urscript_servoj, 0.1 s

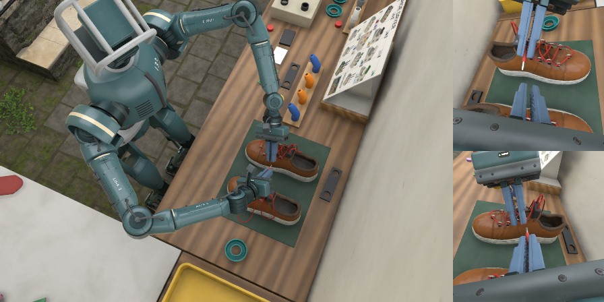R joints 79 37 -91 80 -48 38 -92, 572 -34 163, 19 84 -51, 90 7 44, 4. L joints 116 19 -147 91 -153 -14 50, 560 32 143, 31 -66 -68, -92 -2 -40, 8. Torso joints 395. Base. Camera 676 -530 1392, -20 38 -90, 90 43 -2
servoj([1.3843, 0.6436, -1.5841, 1.4009, -0.8369, 0.6666, -1.6053]) # right
rq_move(246) # right
servoj([2.0264, 0.3359, -2.5637, 1.5887, -2.6681, -0.2501, 0.8689]) # left
rq_move(237) # left
set_torso([0.395])
set_base([0.000, 0.000, 0.0000])

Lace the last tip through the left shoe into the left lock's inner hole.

servoj([1.5933, 0.6526, -1.6755, 1.4292, -0.9418, 0.7571, -1.4757]) # right
rq_move(255) # right
servoj([2.0098, 0.3527, -2.5587, 1.5669, -2.6678, -0.2948, 0.8658]) # left
rq_move(234) # left
set_base([0.000, 0.000, 0.0001])
